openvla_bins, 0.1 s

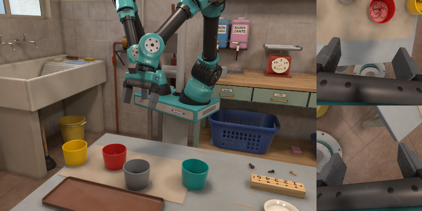R -99 -44 1080, 0 99 -11, -69 -8 -72, 94. L -65 -11 804, -21 98 -1, -86 -18 48, 94. Camera 454, 1 -95 -32

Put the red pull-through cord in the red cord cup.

128 128 128 128 128 128 255 128 127 128 128 128 128 255
